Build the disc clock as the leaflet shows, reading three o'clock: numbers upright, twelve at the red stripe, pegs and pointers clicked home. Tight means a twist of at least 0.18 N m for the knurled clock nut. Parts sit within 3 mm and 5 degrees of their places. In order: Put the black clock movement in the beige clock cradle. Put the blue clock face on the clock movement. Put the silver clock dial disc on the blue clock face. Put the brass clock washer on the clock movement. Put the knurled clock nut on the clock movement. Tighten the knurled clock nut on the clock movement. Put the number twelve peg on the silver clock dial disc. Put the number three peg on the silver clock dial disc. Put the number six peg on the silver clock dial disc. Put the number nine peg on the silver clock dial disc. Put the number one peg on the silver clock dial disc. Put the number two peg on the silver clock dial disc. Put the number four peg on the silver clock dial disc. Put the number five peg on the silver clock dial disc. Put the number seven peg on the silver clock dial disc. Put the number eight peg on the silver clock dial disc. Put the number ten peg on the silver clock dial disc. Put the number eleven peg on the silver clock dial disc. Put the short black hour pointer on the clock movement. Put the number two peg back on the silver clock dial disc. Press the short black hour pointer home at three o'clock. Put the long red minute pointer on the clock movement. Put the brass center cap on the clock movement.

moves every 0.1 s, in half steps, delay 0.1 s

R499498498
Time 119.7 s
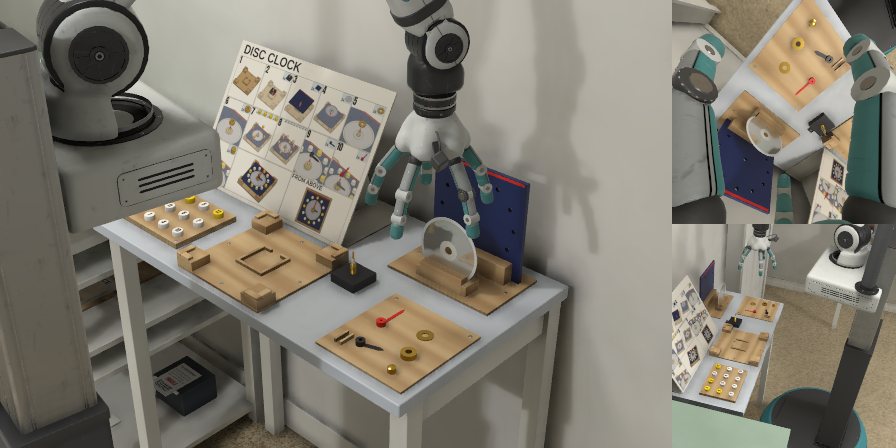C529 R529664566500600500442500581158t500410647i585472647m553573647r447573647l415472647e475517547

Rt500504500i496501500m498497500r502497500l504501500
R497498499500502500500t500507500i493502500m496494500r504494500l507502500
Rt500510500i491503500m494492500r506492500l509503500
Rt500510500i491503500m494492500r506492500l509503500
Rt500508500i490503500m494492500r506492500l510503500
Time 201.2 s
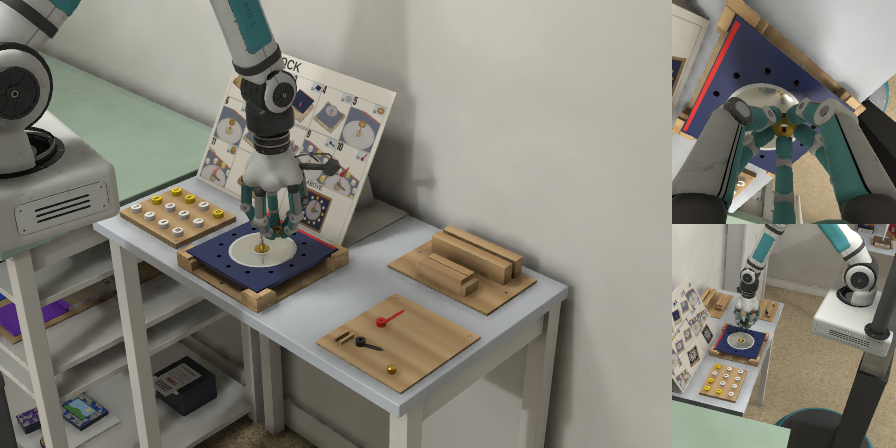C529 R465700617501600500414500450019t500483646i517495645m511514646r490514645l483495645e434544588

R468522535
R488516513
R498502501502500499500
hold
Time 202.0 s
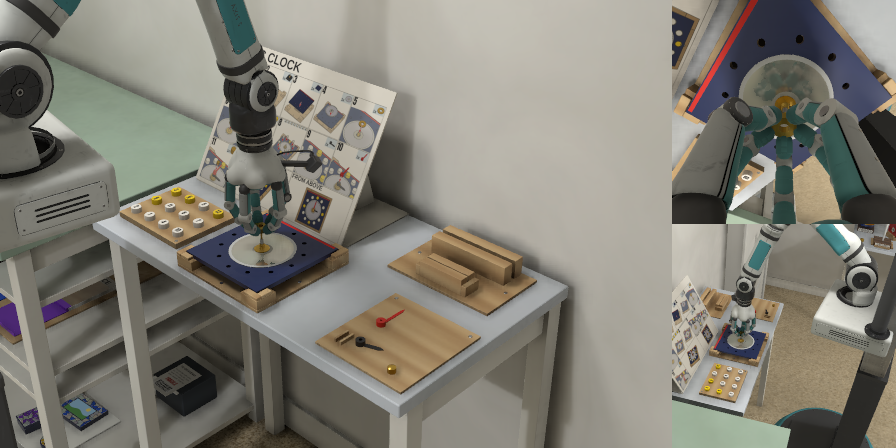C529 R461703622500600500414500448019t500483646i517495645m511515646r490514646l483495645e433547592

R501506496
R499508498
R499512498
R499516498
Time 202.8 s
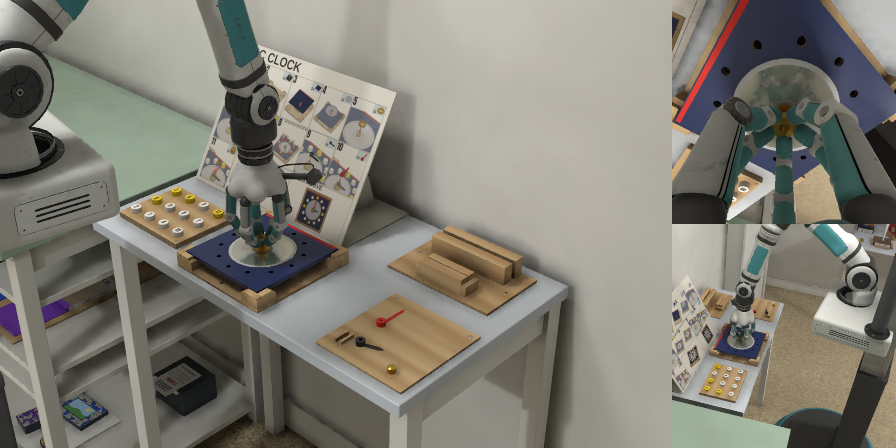C529 R461710622500600500414500448019t500483645i516495645m510515645r490514646l483495645e435552595

R499510496
R499510498i485502492r511487490
hold
Rr511487491
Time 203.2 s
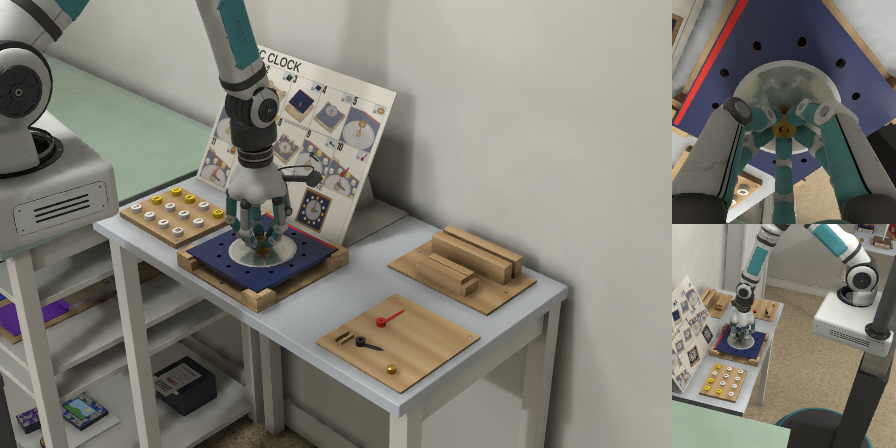C529 R461710622501600500414500448019t500483645i516495644m510515645r489515646l482495645e436552596

R499508496i486501493l516507490
R499504496
R499498496
R501498496
R502498495
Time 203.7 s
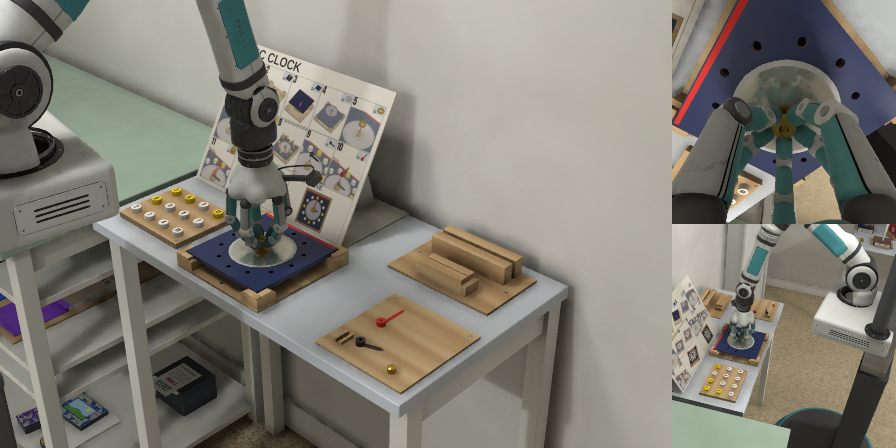C529 R461710622500600500414500448019t500483645i516495645m510515645r489515646l482495645e435552595

hold
hold
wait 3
R501498496
hold
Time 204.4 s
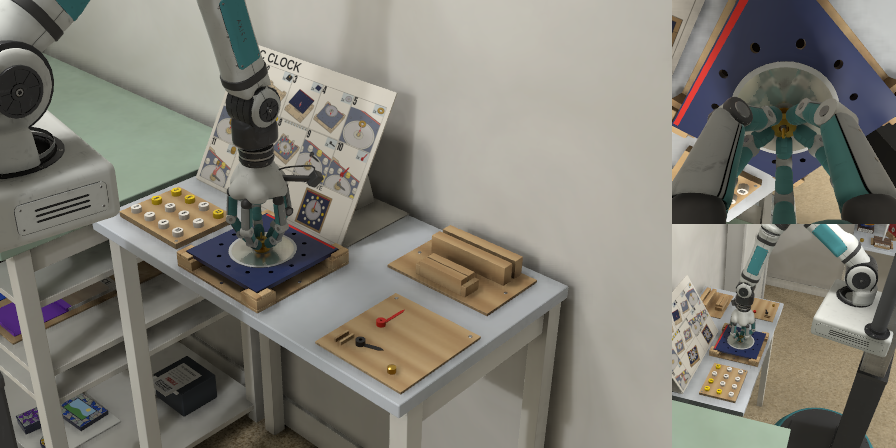C529 R461710622500600500414500448019t500483645i516495645m510515645r490515646l482495645e436552595

hold
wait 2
R499500498
R499504498
R499508498
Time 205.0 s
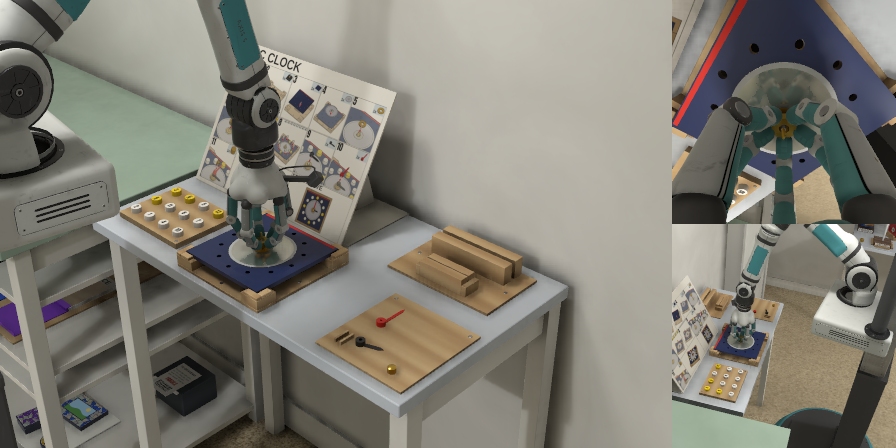C529 R461710621500600500414500448019t500483645i516495645m510515645r490515646l482495645e436552595

R499508498
R499508498
hold
hold
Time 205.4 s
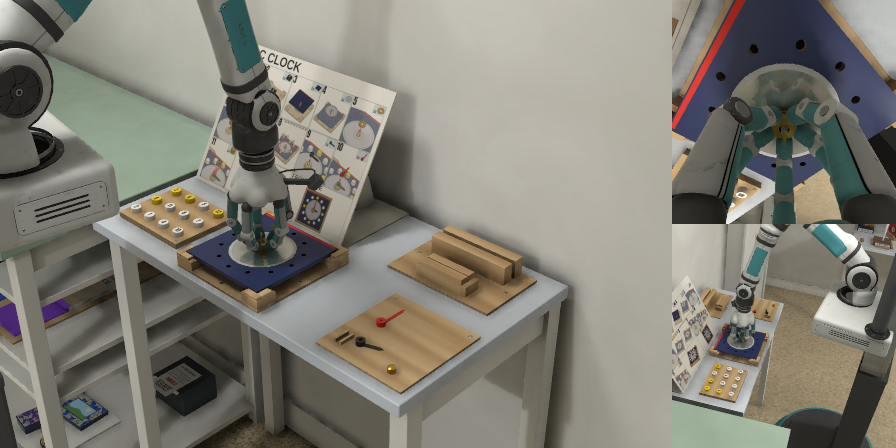C529 R462711622500600500414500448019t500483645i517495645m511515645r490515645l483495645e436553596

R497506499500542500500
R497506497500586500500i484502492m487488491r511486490l516507490
R497506497500602500500
R497506497500604500500
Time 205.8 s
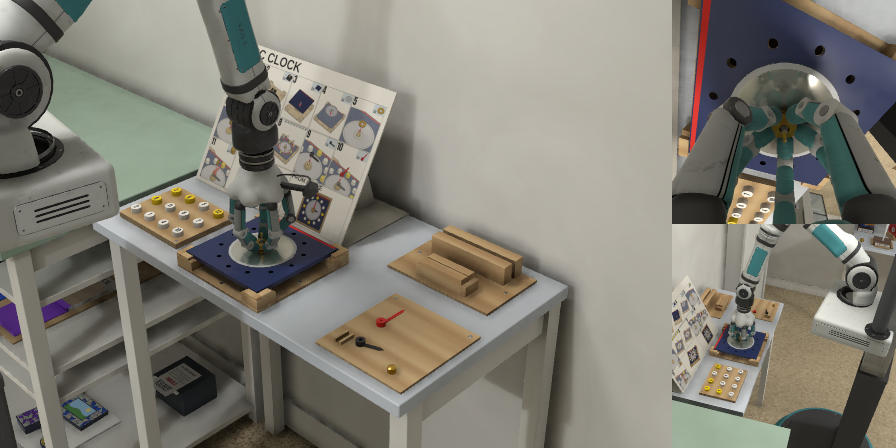C529 R461711622500600500400500495019t500483645i517494645m511515645r491515645l483495645e436553596

R497506497500604500500
R497506497500604500500i484504491r509486491
R497506497501604502500
R497506497501606502500
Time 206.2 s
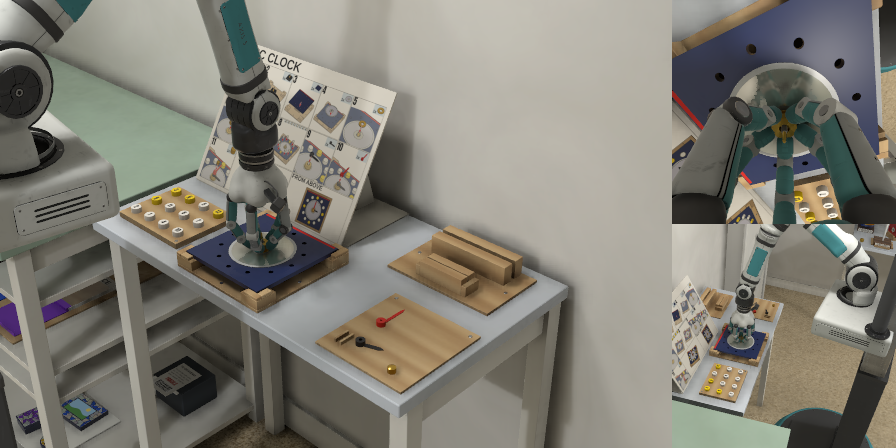C529 R461711622500600500425500566019t500483645i517494645m511514645r491514645l483495645e436553596

R497506497500606500500
R497506497500604500500i484505491m486489491l516506491
R497506497500604500500
R499506496500604500500
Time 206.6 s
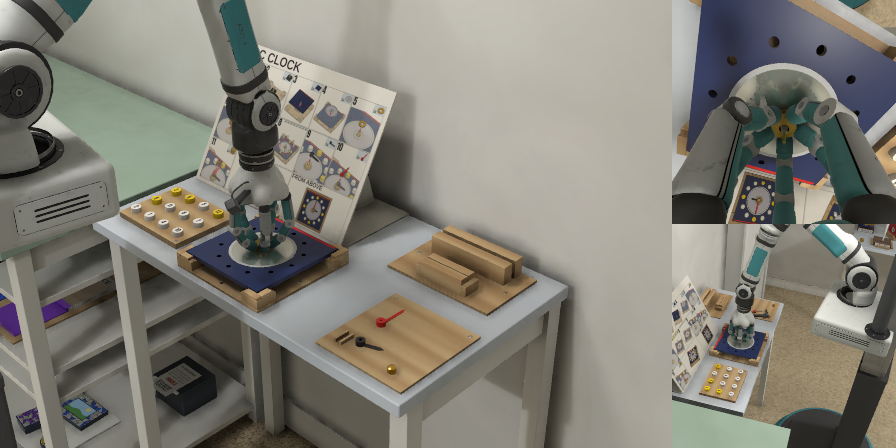C529 R461711622500600500494500600019t500483645i517494645m511515645r490514645l483495645e436553596

R499506496500604500500
R497506497500604500500
R497506497500604500500
R499506496500604500500
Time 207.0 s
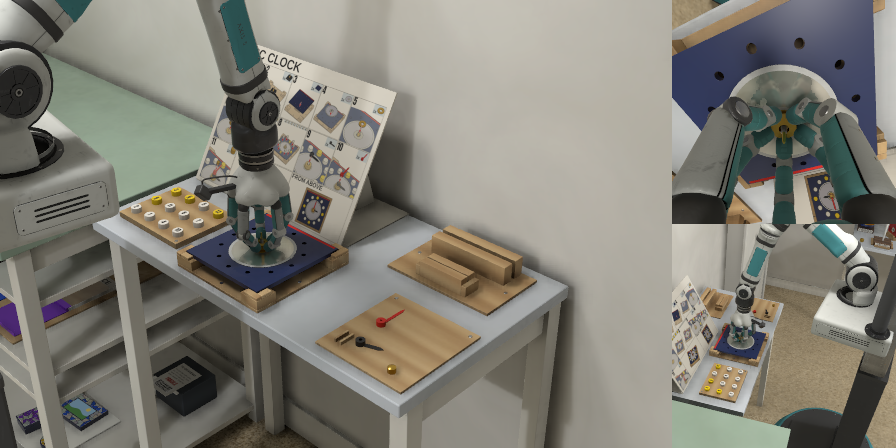C529 R461711622500600500565500576019t500483645i517494645m510515645r490514645l483495645e436553596

R499506496500604500500
R499506496502606499500
R499506496502606499500
R499506496501604502500
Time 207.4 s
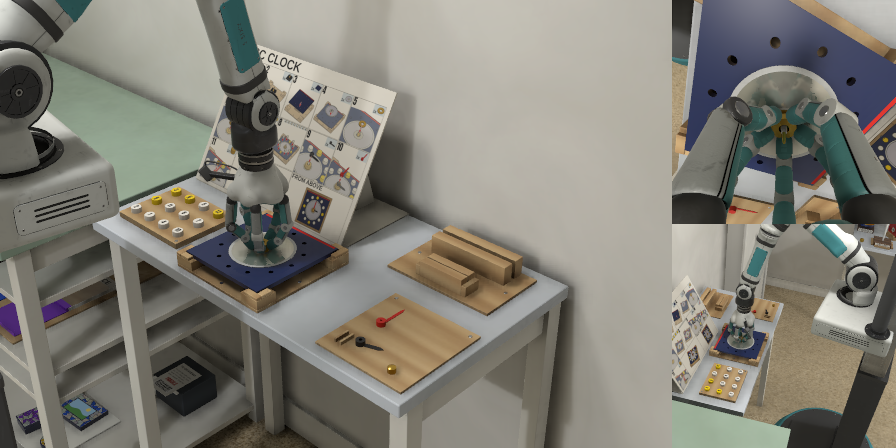C529 R461711622501600500600499508019t500483645i517494645m510515645r490514645l483495645e436553596

R499506496501604502500
R499506496500604500500
R499506496500604500500
R499506496500604500500
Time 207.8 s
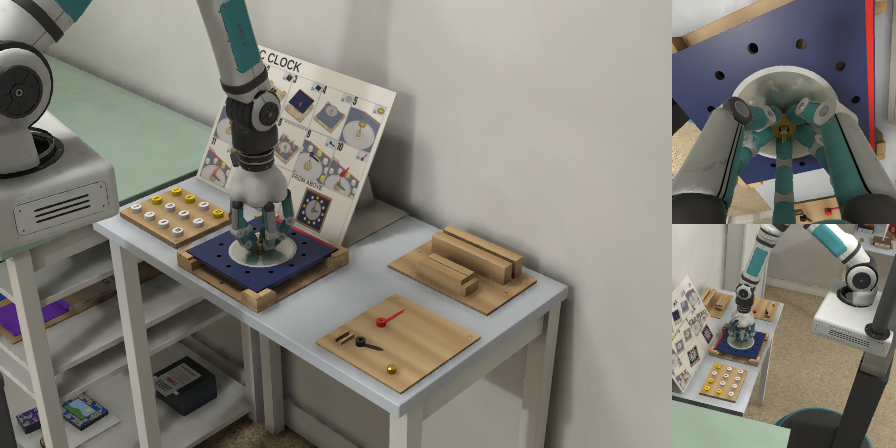C529 R461711622500600500577500436019t500483645i517495645m510515645r490514645l483495645e436553596

R499506496500606500500
R499506496500606500500
R499506496500604500500
R499506496500604500500
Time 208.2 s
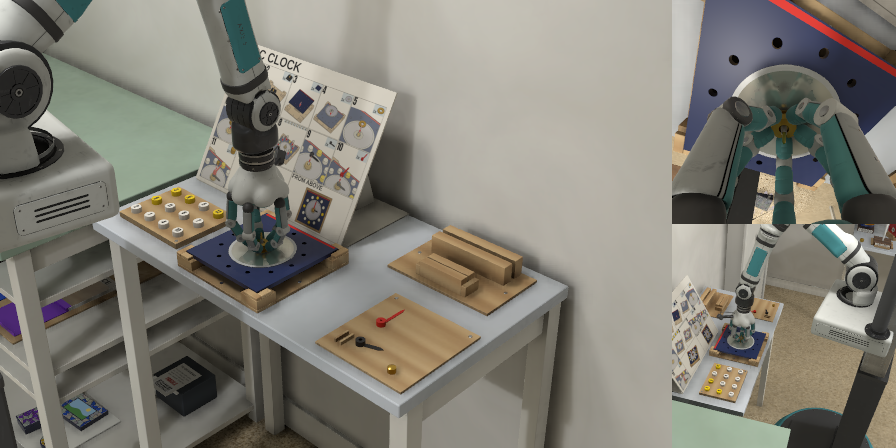C529 R461711622500600500510500401019t500483645i517495645m510515645r490514645l483495645e436553596

R499506496500604500500
R499506496500594500500
R499506496500558500500
hold
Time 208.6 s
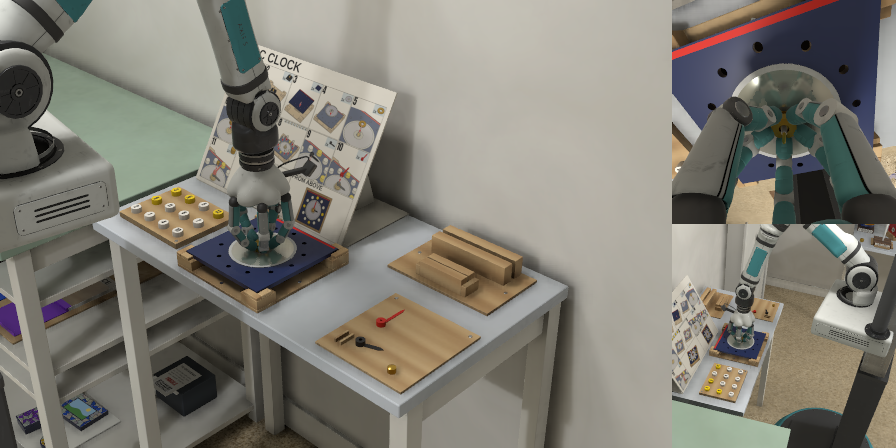C529 R461711622500600500450500413019t500483645i517495645m510515645r490514645l483495645e436553596

hold
R499498498
hold
hold
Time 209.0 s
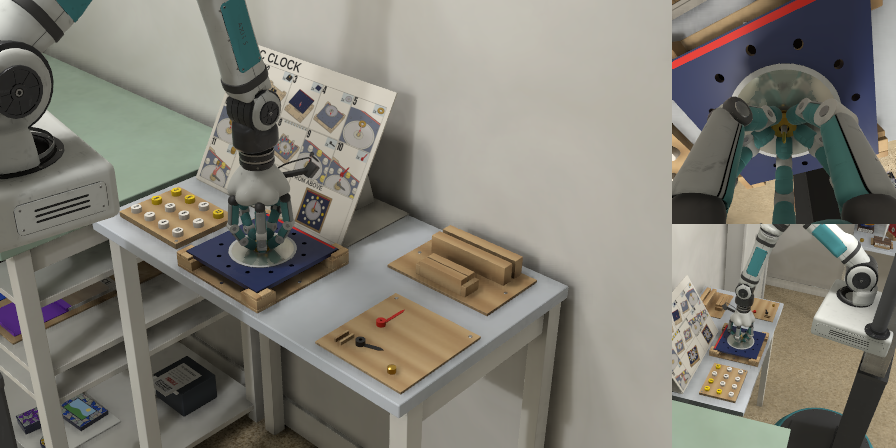C529 R461711622500600500449500414019t500483645i517495645m510515646r490514645l483495645e436553596

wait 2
R499504496t500505497i491502495m493493495r506493495l510504495
R498506494500498500500t500501500i499500500m499499500r501499500l501500500
Rt500499500i501500500m500501500r500501500l499500500
R497506497500490500500m500501500r500501500
R497506497500456500500t500499500i501500500m500501500r500501500l499500500
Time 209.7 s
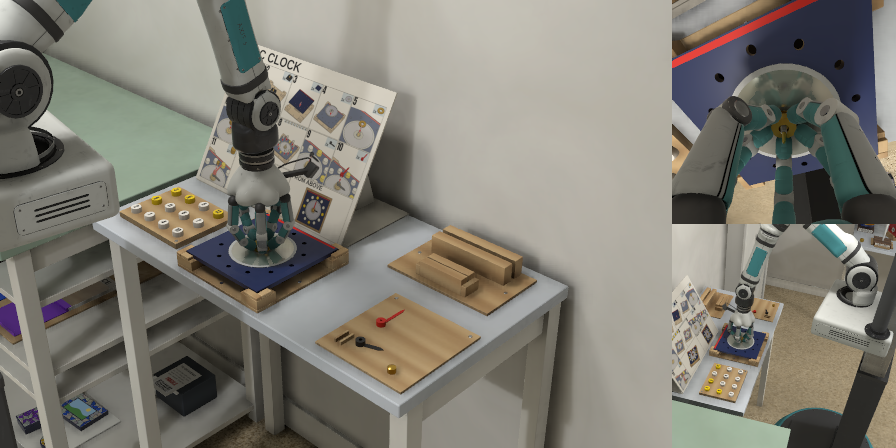C529 R461711622500600500450500414021t500481646i518494646m511515646r489515646l481494646e436553596

R499502496500418500500m501501500r499501500
R499498496500400500500t500498500i502498500m502502500r499502500l498500500
R499498496500396500500t500498499i501498499
R499498496500396500500t500498499r499502499
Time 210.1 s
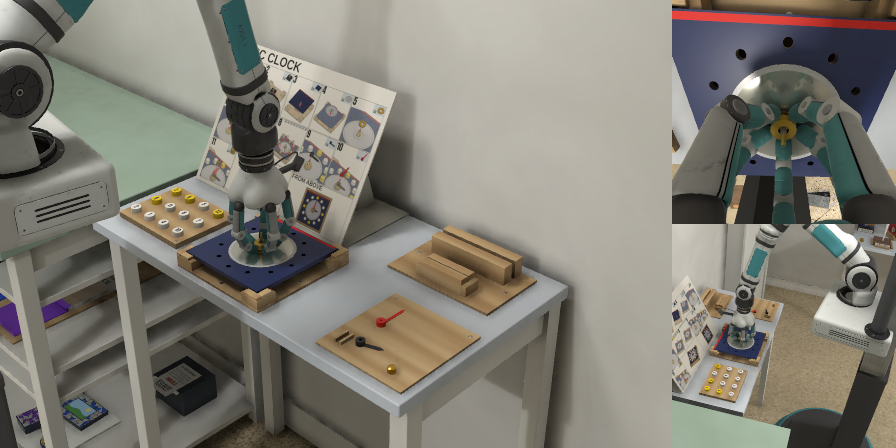C529 R461712622500600500508500400026t500479646i520494646m512517646r488517646l480494646e436554596

R499498498500396500500i501500500r499501500
R501498497501396502500
R501498497501396502500t500500501
R499498498500396500500t500499501i501499500m501501500r499501500l499499500
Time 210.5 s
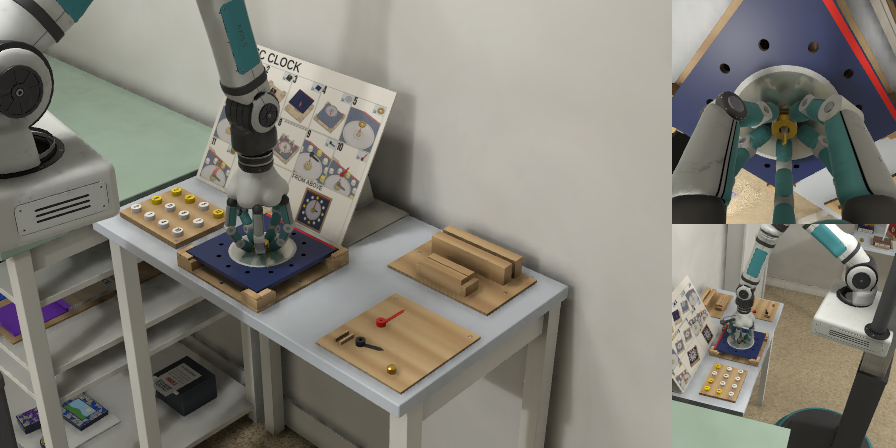C529 R461712621500600500576500435028t500478645i521494645m513518646r487518646l479494646e437554596

R499498498500396500500t500499501i501499501r499501501l499499501
R499498498500398500500t500499501m501501501l499499501
R499498498502398499500i501500501
R499498498500396500500t500499500l499500500
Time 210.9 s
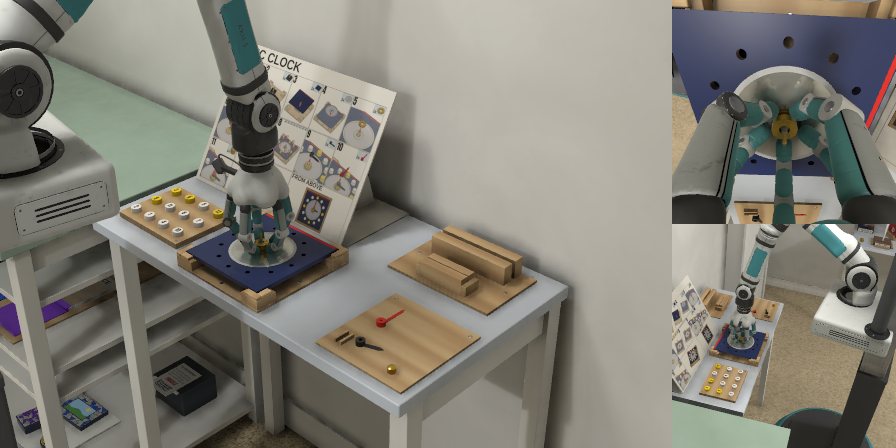C529 R461712622500600500600500507031t500477646i522493646m514519646r486519647l478493647e436553596

R499498498500396500500
R499498498500396500500
R501498496500398500500
R499498496500398500500
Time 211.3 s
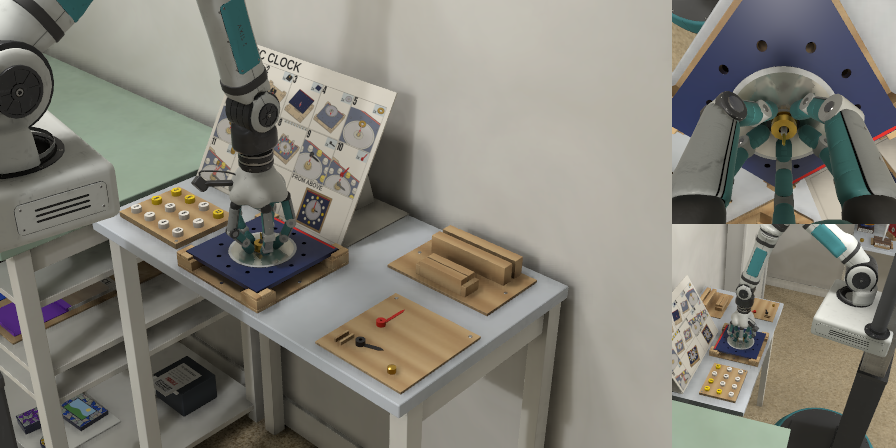C529 R461712622500600500566500575032t500476646i522493647m514520647r486519647l477493646e436553596

R499498498500396500500
R499498498500396500500
R499498498500396500500
R499496498500396500500
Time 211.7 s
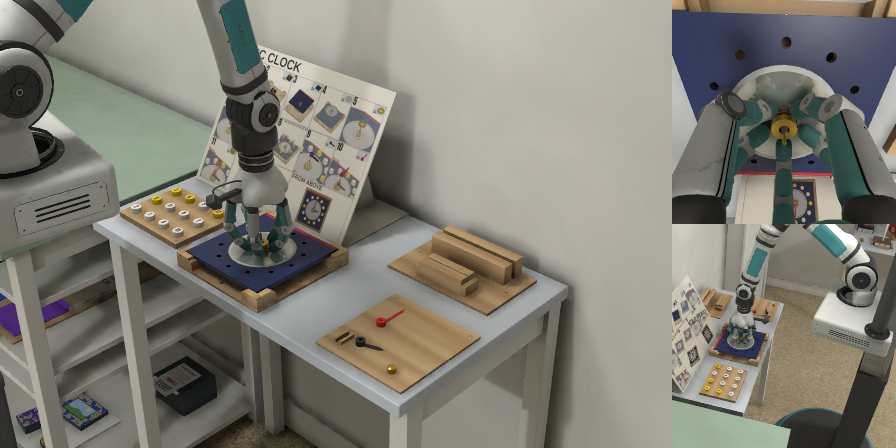C529 R461712622500600500494500600032t500476646i522493647m514520647r486519647l477493646e436553596

R499496498500398500500
R499498498500398500500
R499498498500396500500
R501498497500396500500
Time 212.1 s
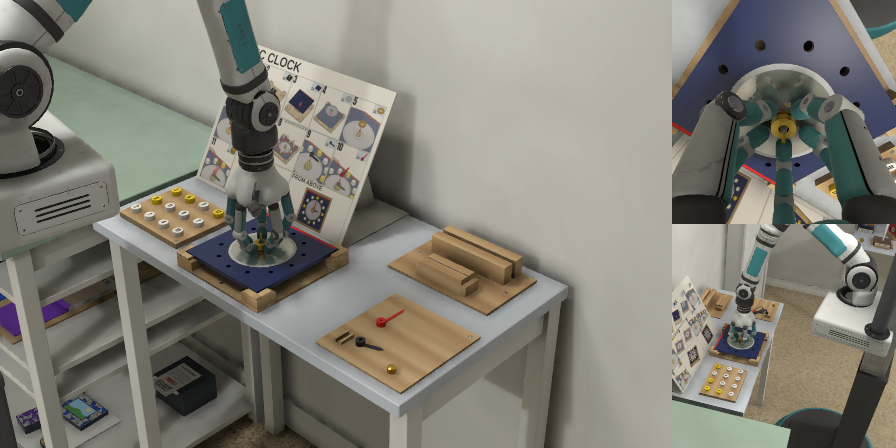C529 R461711622500600500426500567032t500476646i522493647m514520647r486519647l477493646e436553596

R501498497500396500500
R499498496502398499500
R499498496502398499500
R499498498500396500500
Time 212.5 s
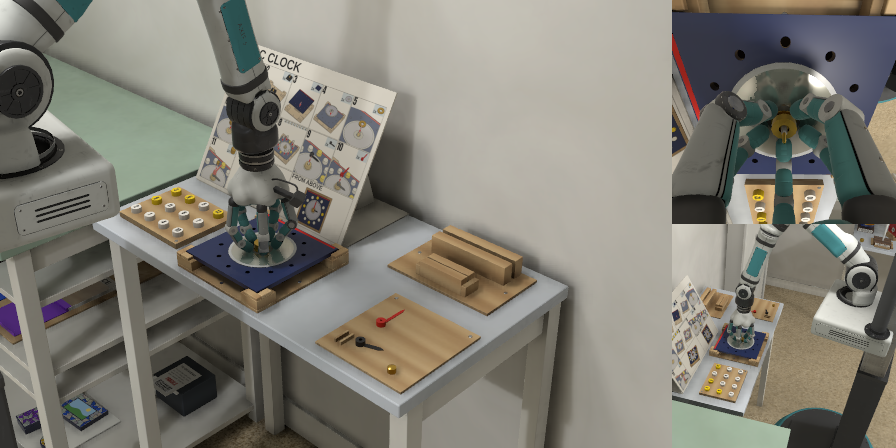C529 R461711621500600500400500495032t500476646i522493647m514520647r486519647l477493646e436553596

R499498498500408500500
R499498498500448500500
hold
hold
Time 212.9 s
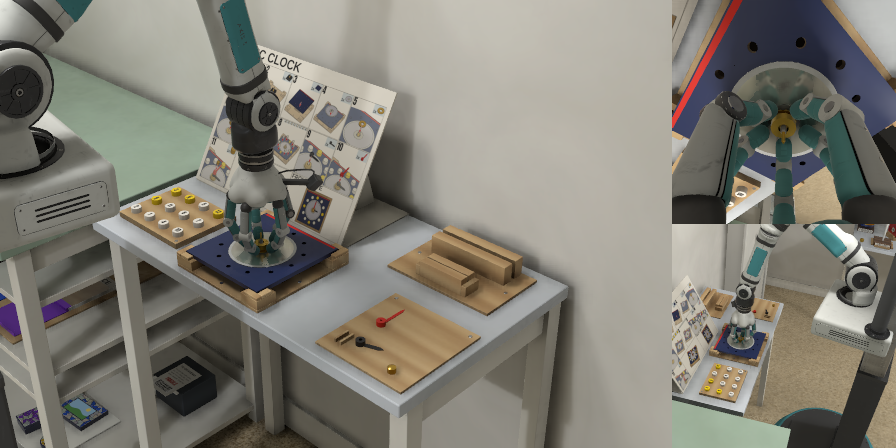C529 R461711622500600500416500446032t500476646i522493647m514520647r486519647l477493646e436553596

Rm500499500r501499500
R501498497500502500500t500503500i496501500m497496500r503496500l504501500
R501498497500504500500t500504500i495501500m497495500
R499498498500510500500i495501500m497495500r503496500l505501500
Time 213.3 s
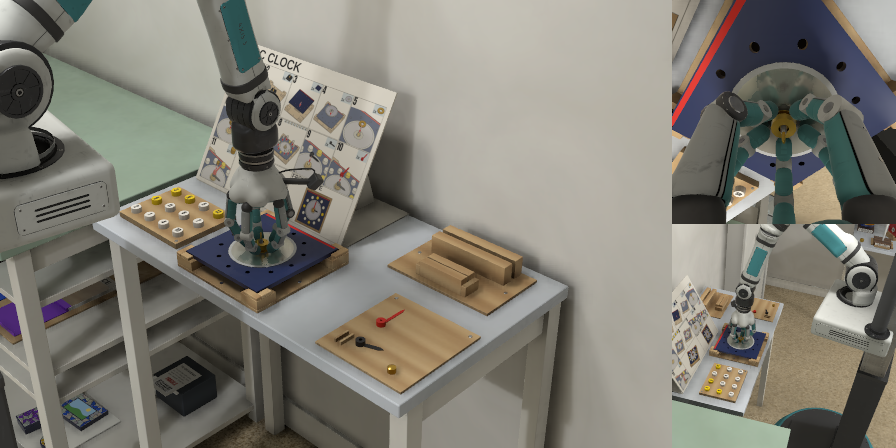C529 R461711622500600500415500447026t500478646i520493647m512517647r488517647l480493647e436553596

R499498498502544499500t500504501i495502500m497495500l505502500
R499498498502582499500t500504501i499501500r500500499l505502500
R499498496500600500500t500505500m499500499l500500499
R499500496500604500500t500504497i492503496m494494495r505493496l508501496
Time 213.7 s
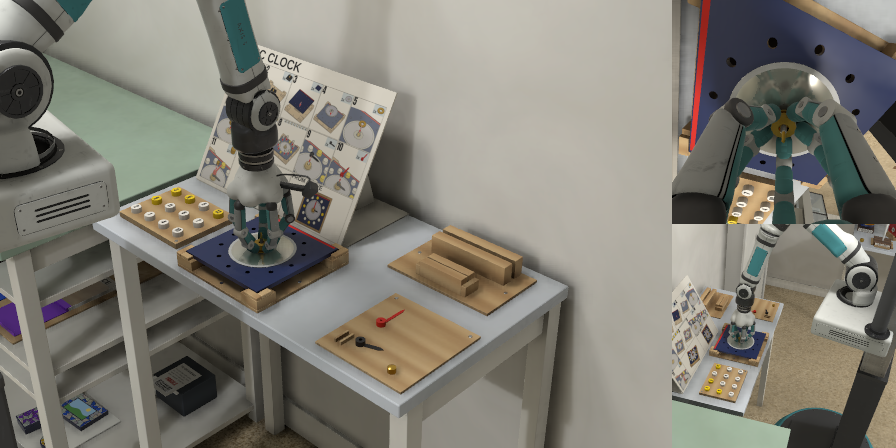C529 R461711622500600500400500496022t500482648i518494648m512514648r488516647l481495648e436553596

R499500498500604500500t500508495i485505492m489487491r509487493l515503492
R499498498500604500500t500512492i479507488m486482487r513483489l521505488
R499498498500604500500i481506488m487484488
R499498498500604500500
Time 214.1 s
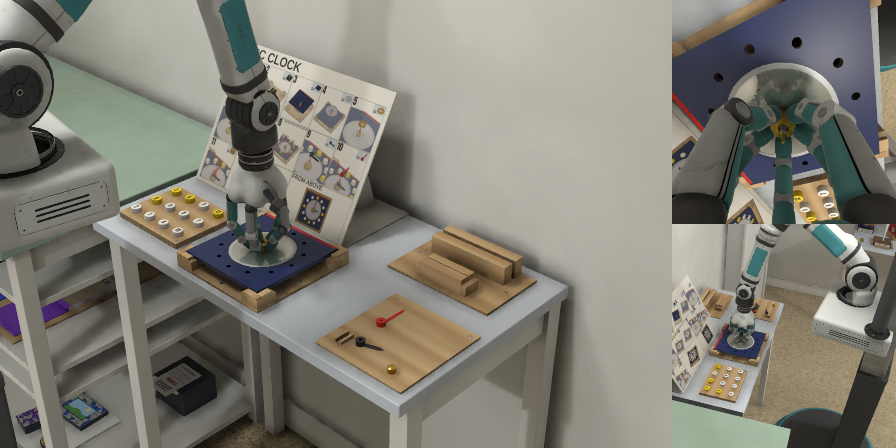C529 R461711622500600500426500567018t500482646i516494647m511512647r489514646l482495647e436553596

R499498496500604500500r512486490
R499498496500604500500
R499498496500602500500
R499498496502602499500
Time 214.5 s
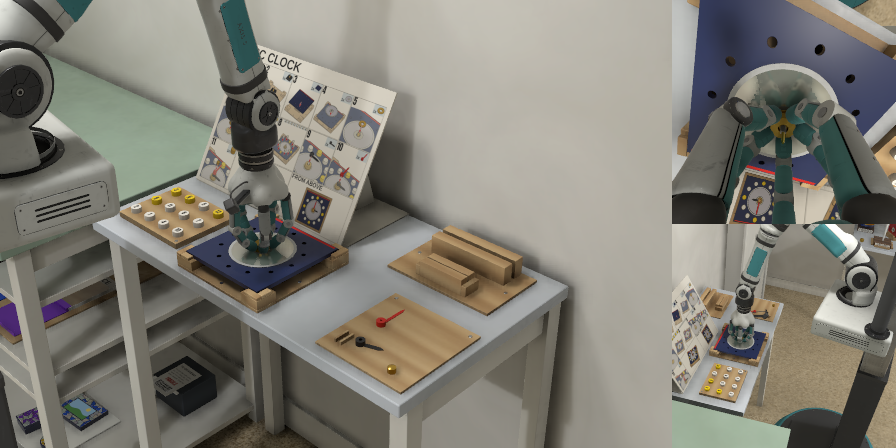C529 R461711622500600500495500600018t500482646i516495646m511512647r489514646l482496647e436553596

R499498496502604499500l520503489
R499498496501604502500
R499498496501604502500
R499498496500604500500i481505489
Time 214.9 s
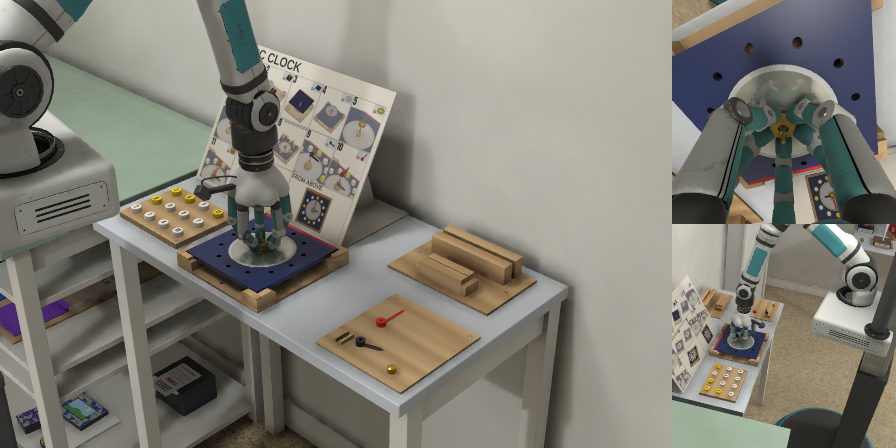C529 R461711622500600500566500575018t500482646i516495646m511512647r490514646l482495647e436553596

R499498496500604500500i481504489m486486489
R499498496501604502500l521502488
R499498496501604502500
R499498496500604500500
